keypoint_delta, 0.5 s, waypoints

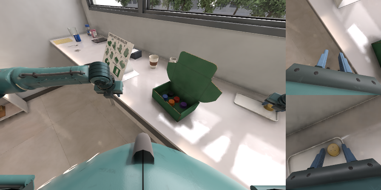R 789 469 356, 46 82 35, 59 1 -80, 54. L -150 361 354, -6 90 43, 100 5 2, 34. Base. Head 0 46. Camera 1325, 0 72 70, 100 0 0

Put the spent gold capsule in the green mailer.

R500503500515500479484499521 L500500500 B500500500
